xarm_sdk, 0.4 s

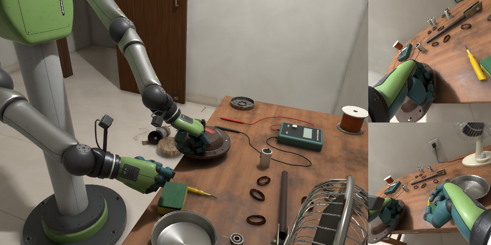R 731 -153 821, 8 86 -51, 100 -7 3, 5, tips 18 33 107, 18 61 108, 6 44 74, -10 40 66, -22 39 59. L 718 17 763, 8 5 -100, -86 -50 -9, 7, tips 17 -31 106, 18 -63 108, 6 -43 74, -10 -41 66, -21 -39 60. Camera 1103 -649 1318, -47 73 -50, 84 54 1
right.set_servo_cartesian([731.4, -152.6, 820.8, 176.7, -59.6, 88.7])
right.set_gripper_position(42)
right.move_thumb(17.6, 32.7, 106.8)
right.move_index(17.9, 61.0, 107.9)
right.move_middle(6.4, 43.6, 74.0)
right.move_ring(-10.2, 40.5, 65.5)
right.move_little(-21.8, 39.1, 59.3)
left.set_servo_cartesian([717.7, 17.0, 763.5, -174.6, -0.1, -60.1])
left.set_gripper_position(65)
left.move_thumb(17.3, -31.1, 106.3)
left.move_index(17.6, -63.5, 108.1)
left.move_middle(6.4, -43.5, 74.2)
left.move_ring(-10.0, -40.5, 66.0)
left.move_little(-21.4, -38.9, 60.0)

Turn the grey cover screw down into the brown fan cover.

right.set_gripper_position(43)
right.move_thumb(17.7, 31.8, 106.8)
right.move_index(18.0, 61.4, 107.8)
right.move_middle(6.3, 43.6, 73.7)
right.move_ring(-10.2, 40.5, 65.7)
right.move_little(-21.6, 39.0, 59.2)
left.set_servo_cartesian([717.4, 17.9, 763.5, -175.1, 0.0, -59.4])
left.set_gripper_position(0)
left.move_thumb(17.3, -35.1, 106.3)
left.move_index(18.8, -55.9, 108.2)
left.move_middle(6.3, -43.7, 73.9)
left.move_ring(-10.1, -40.6, 66.2)
left.move_little(-21.1, -38.9, 60.0)
